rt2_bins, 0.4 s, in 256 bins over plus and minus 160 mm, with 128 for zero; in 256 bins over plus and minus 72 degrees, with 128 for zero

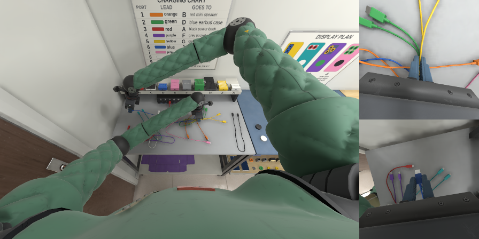R 683 207 942, 5 33 -94, 99 -13 0, 15. L 626 -235 815, -2 -17 -98, -99 11 0, 4. Base. Head -9 54. Camera 138 -13 1550, 57 -9 -82, -16 -99 0

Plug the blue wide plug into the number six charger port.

0 134 131 136 128 128 128 255 128 128 128 128 128 128 246 128 128 128 128 128
